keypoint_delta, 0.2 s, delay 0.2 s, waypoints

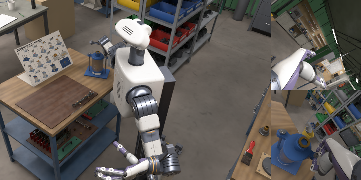R -105 1148 1778, 9 100 -1, 13 -1 99, 13, tips 17 27 106, 17 67 108, 6 44 74, -10 41 65, -22 39 59. L -11 732 529, -90 -16 40, 41 -3 91, 96, tips 15 12 123, 21 -106 124, 4 -106 125, -13 -107 122, -28 -104 102. Base. Camera 1324, 7 63 77, 99 -11 0

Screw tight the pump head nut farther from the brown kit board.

R487500492499501495501501504t500499501i500500500m500500499r500500500l500500500 L500500500 B500500500
